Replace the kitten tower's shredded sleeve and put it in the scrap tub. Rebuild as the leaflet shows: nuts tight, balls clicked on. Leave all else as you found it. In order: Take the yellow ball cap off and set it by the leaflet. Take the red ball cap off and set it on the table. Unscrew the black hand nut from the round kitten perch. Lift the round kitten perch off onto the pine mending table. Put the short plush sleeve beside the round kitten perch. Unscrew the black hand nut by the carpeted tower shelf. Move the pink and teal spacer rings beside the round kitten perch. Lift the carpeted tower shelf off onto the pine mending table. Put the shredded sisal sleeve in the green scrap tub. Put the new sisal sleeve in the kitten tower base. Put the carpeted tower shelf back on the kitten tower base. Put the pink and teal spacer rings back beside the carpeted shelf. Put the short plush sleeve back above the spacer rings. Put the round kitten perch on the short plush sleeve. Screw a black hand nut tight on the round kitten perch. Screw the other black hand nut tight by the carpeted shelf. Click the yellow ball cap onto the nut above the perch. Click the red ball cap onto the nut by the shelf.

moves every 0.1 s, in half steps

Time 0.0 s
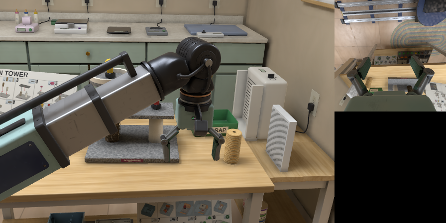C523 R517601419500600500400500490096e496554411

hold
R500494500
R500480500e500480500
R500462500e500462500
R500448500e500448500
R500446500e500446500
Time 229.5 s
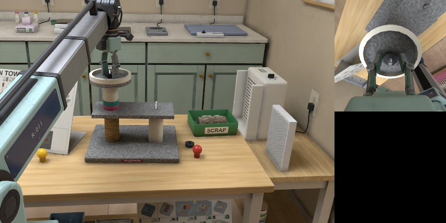C523 R452598561500600500575500434046e448547537

R500500500500500500460
R500500500500500500460
R500500500500500500490
R500500500500500500490
R500500500500500500490
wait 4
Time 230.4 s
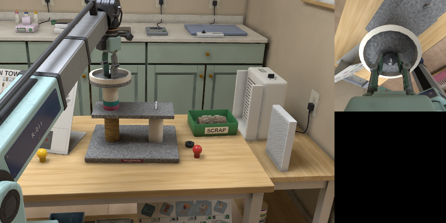C523 R452598561500600500575500434034e448547537

R500500500500546500500
R500500500500594500500
R500500500500626500500
R500500500500632500500
R500500500500634500500
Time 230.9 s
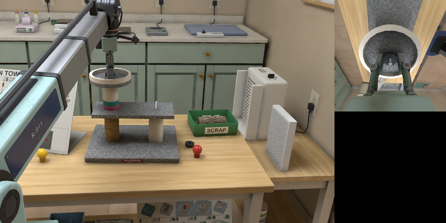C523 R452598561500600500511500401034e448547537

R500500500500634500500
R500500500500636500500
R500500500500634500500
R500500500500634500500
R500500500500634500500
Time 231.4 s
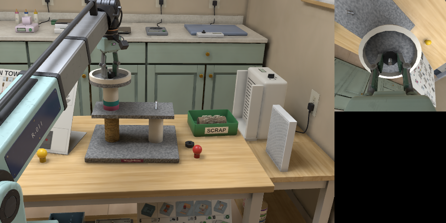C523 R452598561500600500420500440034e448547537

R500500500500636500500
R500500500500636500500
R500500500500634500500
R500500500500634500500
R500500500500634500500
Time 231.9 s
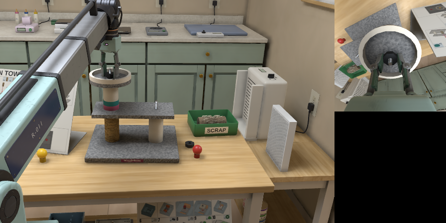C523 R452598561500600500408500539034e448547537

R500500500500636500500
R500500500500634500500
R500500500500634500500
R500500500500634500500
R500500500500628500500
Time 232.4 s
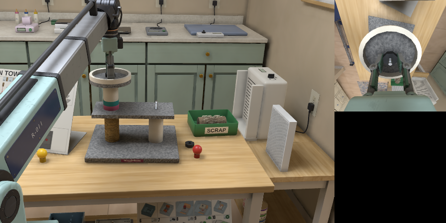C523 R452598561500600500486500599034e448548537

R500500500500590500500
R500500500500546500500
hold
hold
hold
R500500500500504500518
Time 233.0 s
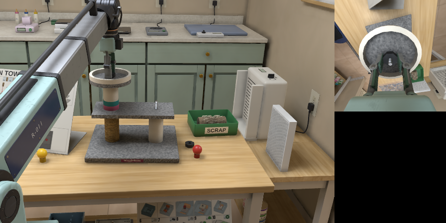C523 R452598561500600500514500599034e448548537

hold
hold
hold
R500496500
R504476501
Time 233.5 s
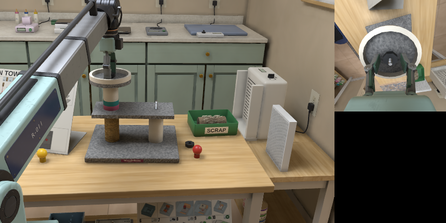C523 R452598561500600500516500599052e448547537

R515456500500498500500
R546450500500488500500
R581460500500476500500
R611482502500464500500
R627498502498456501500
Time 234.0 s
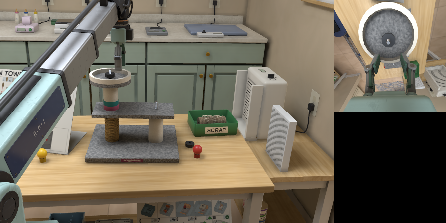C523 R465589561500600500504500600052e459540537

R633508500498450501500
R635512502500446500500
R635514502500442500500
R634520502500440500500
R631530501500438500500
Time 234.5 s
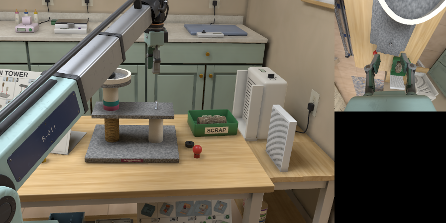C523 R495592561499600500463500593052e486542539

R627544500501438498500
R618560500501438498500
R608578501499436498500
R592596501500436500500
R575610500500436500500
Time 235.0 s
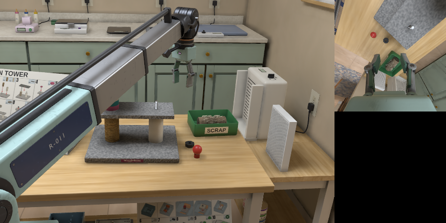C523 R520606561500600500423500564052e509554540

R554620499500438500500
R537628500499440498500
R521632500501442498500
R510634499502446499500
R504632499500450500500
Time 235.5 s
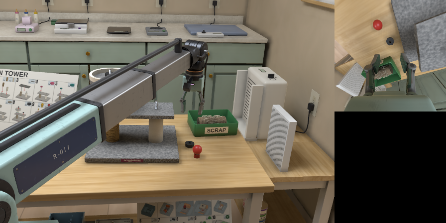C523 R529635561500600500403500523052e516580540

R500626500500454500500
R500604500500464500500
R500576500500474500500
R500542500
R500518500500494500500
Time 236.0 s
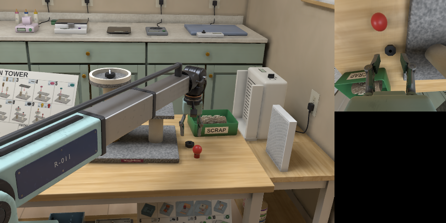C523 R529656561500600500400500497053e517599540

hold
hold
hold
R500514500
R500528500
R500540500
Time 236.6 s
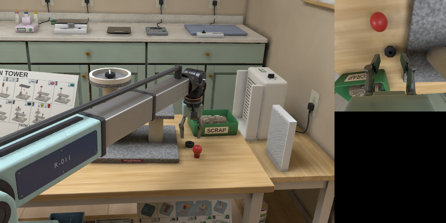C523 R529659561500600500400500497052e517601540

R500542500
R500538500
R500534500
R500522500
hold
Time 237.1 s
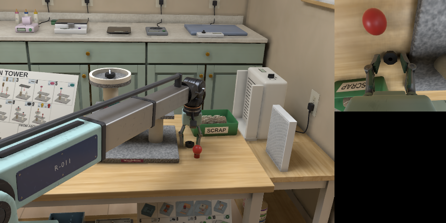C523 R529667561500600500400500497053e517608540

hold
R500500500500500500460
R500500500500500500460
R500500500500500500460
R500500500500500500460
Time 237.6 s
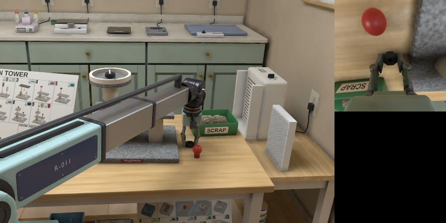C523 R529667561500600500400500497034e517609540

R500500500500500500465
hold
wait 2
R498476501
R498448501500496500500
R496414499502472499500
